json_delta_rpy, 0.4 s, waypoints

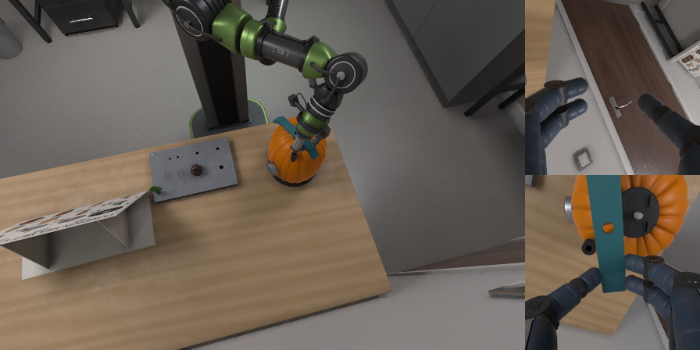R 539 182 279, -2 4 -100, -47 88 5, 19, tips 0 -18 145, 12 18 146, -12 18 146. L 316 350 210, 58 62 -52, -41 78 47, 48, tips 0 33 145, 12 -32 146, -12 -32 147. Base. Camera 851 -20 959, -35 9 -93, 23 97 1

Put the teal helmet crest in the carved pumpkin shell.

{"right": {"position": {"x": -18.7, "y": 26.8, "z": -20.6}, "rotation": {"roll": -1.4, "pitch": -0.4, "yaw": -5.0}, "grip": 0.04, "thumb": {"thumb_x": 0.0, "thumb_y": 12.2, "thumb_z": -4.9}, "index": {"index_x": 0.0, "index_y": -11.0, "index_z": -3.8}, "middle": {"middle_x": 0.0, "middle_y": -9.3, "middle_z": -3.0}}, "left": {"position": {"x": 0.4, "y": -1.0, "z": 0.2}, "rotation": {"roll": 0.1, "pitch": 0.0, "yaw": 0.0}, "grip": 0.39, "thumb": {"thumb_x": 0.0, "thumb_y": -0.1, "thumb_z": 0.8}, "index": {"index_x": 0.0, "index_y": -0.1, "index_z": -0.1}, "middle": {"middle_x": 0.0, "middle_y": -0.5, "middle_z": 0.0}}, "base": {"forward": 0.7, "left": 0.0, "turn_left": 0.0}}
